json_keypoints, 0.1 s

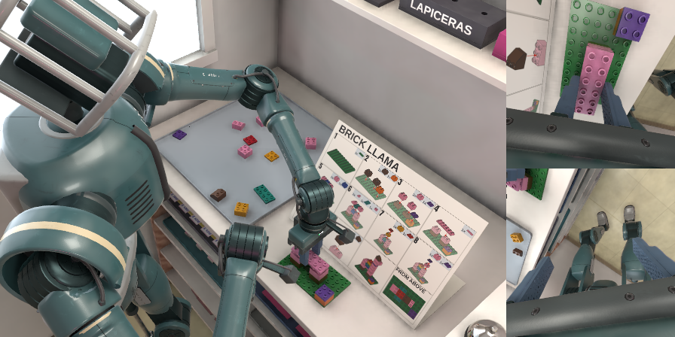R 298 -77 214, -7 26 -96, -5 -96 -26, 110. L 448 102 65, 1 0 -100, -72 -70 -1, 30. Base. Camera 347 -661 1120, -3 70 -71, 100 3 -1
{"right": {"points": [306.2, -108.7, 329.9, 301.3, -14.5, 231.3, 295.0, -139.9, 197.5]}, "left": {"points": [447.0, 101.1, 184.8, 430.1, 84.0, 64.5, 466.3, 119.2, 65.0]}, "base": [0.0, 0.0, 0.000]}

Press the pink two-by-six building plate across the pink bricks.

{"left": {"points": [446.7, 101.1, 183.4, 440.3, 94.4, 63.3, 455.2, 108.9, 63.5]}, "base": [-0.1, -0.1, 0.000]}
